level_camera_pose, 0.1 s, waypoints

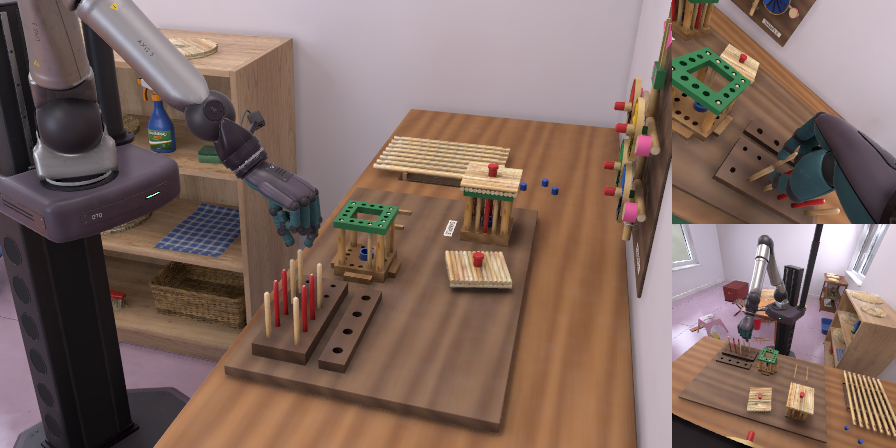R -61 542 1025, 8 100 -3, 95 -9 -29, 7, tips 15 31 124, 15 62 125, 7 43 74, -10 40 66, -22 39 60. Base. Camera 684, 0 45 89, 100 0 0
R485636506508600497595491471007t500500500i500500500m500500500r500500500l500500500 B500500500

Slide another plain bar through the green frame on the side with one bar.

R485640506508600497595491470007t500499500i499500500l501500499
